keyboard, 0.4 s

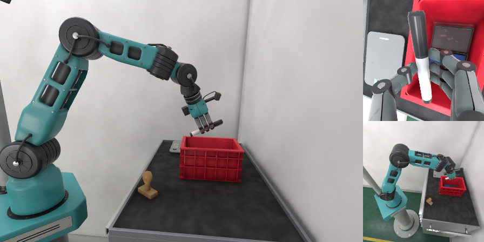R 98 171 690, 41 85 32, 14 29 -95, 12, tips 0 -14 122, 19 12 123, 0 13 123, -19 13 123. Camera 350, 0 21 98, 100 -2 0

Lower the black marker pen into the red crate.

> d13 f1 w1 i3 e3 j1 x12
